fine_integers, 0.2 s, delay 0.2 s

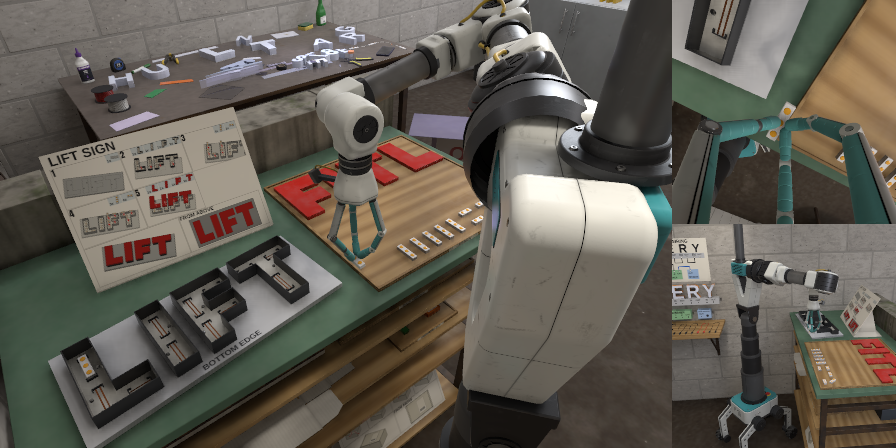R 264 -328 939, -1 0 -100, -61 -79 0, 4, tips 0 -12 199, 5 5 197, -5 5 198. Base. Camera 98 352 1549, 23 -76 -60, -96 -27 -3
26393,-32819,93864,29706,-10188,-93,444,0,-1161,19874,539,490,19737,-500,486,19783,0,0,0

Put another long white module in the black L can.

33778,-24540,93826,29821,-9912,-44,0,0,-507,19677,56,30,19526,-28,18,19573,23,-10,1
